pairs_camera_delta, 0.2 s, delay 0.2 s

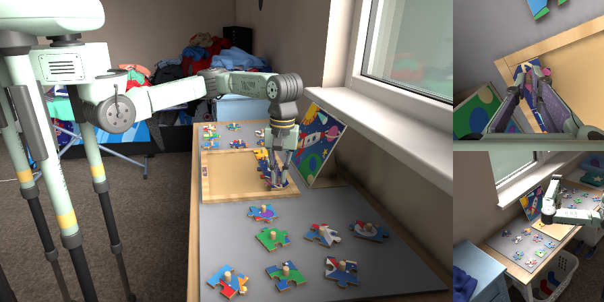R 146 71 822, 2 91 41, -96 -10 27, 10. Base. Camera 452, -3 -91 -41

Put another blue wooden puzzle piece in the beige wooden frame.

position x=+0 y=+8 z=+3 grip=-3 | base forward=+0 left=+0 turn_left=+0.0
